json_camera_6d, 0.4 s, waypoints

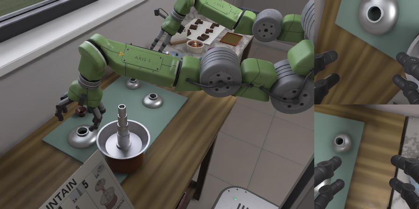R 7 -264 1198, -47 59 66, 27 -61 75, 67, tips 18 -42 147, 18 41 146, -18 41 146, -18 -41 146. L -242 43 837, -37 69 63, 93 33 18, 79, tips 18 48 146, 18 -48 146, -18 -48 146, -18 47 147. Base. Camera 765, 5 -76 -64
{"right": {"position": [0.007, -0.264, 1.198], "rotation": [-0.843, -0.524, -0.124, 0.269, -0.610, 0.745], "gripper": 0.067, "thumb": [0.018, -0.042, 0.147], "index": [0.018, 0.041, 0.146], "middle": [-0.018, 0.041, 0.146], "ring": [-0.018, -0.041, 0.146]}, "left": {"position": [-0.242, 0.043, 0.837], "rotation": [0.088, -0.645, 0.759, 0.925, 0.335, 0.177], "gripper": 0.079, "thumb": [0.018, 0.048, 0.146], "index": [0.018, -0.048, 0.146], "middle": [-0.018, -0.048, 0.146], "ring": [-0.018, 0.047, 0.147]}, "base": [0.000, 0.000, 0.000]}

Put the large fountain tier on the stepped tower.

{"right": {"position": [0.007, -0.264, 1.198], "rotation": [-0.842, -0.525, -0.124, 0.270, -0.610, 0.745], "gripper": 0.067, "thumb": [0.019, -0.042, 0.147], "index": [0.018, 0.041, 0.146], "middle": [-0.018, 0.041, 0.146], "ring": [-0.018, -0.042, 0.146]}, "left": {"position": [-0.250, 0.047, 0.893], "rotation": [-0.546, -0.740, 0.391, 0.694, -0.139, 0.707], "gripper": 0.079, "thumb": [0.018, 0.048, 0.146], "index": [0.018, -0.048, 0.146], "middle": [-0.018, -0.048, 0.146], "ring": [-0.018, 0.047, 0.147]}, "base": [0.000, 0.000, 0.000]}
